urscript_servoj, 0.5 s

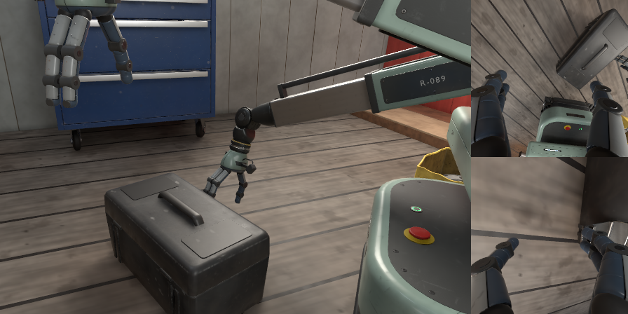R joints 12 69 236 22 -65 -84, 687 -223 87, 16 31 -94, 43 84 35, 99, tips 0 -59 146, 12 58 147, -12 58 147. L joints 9 108 234 0 -108 89, 664 267 512, 0 0 -100, 14 -99 0, 126, tips 0 75 145, 12 -74 147, -12 -74 147. Torso joints 42. Camera 300 659 613, 35 -86 -38, -92 -38 3
servoj([0.2110, 1.2040, 0.236, 0.3775, -1.1392, -1.4585]) # right
rq_move(54) # right
set_thumb([0.000, -0.059, 0.146]) # right
set_index([0.012, 0.058, 0.147]) # right
set_middle([-0.012, 0.058, 0.147]) # right
servoj([0.1568, 1.8897, 0.234, 0.0008, -1.8900, 1.5522]) # left
rq_move(0) # left
set_thumb([0.000, 0.075, 0.145]) # left
set_index([0.012, -0.074, 0.147]) # left
set_middle([-0.012, -0.074, 0.147]) # left
set_torso([0.042])

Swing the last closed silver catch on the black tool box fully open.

servoj([0.2105, 1.1901, 0.240, 0.3773, -1.1247, -1.4620]) # right
rq_move(55) # right
set_middle([-0.012, 0.057, 0.147]) # right
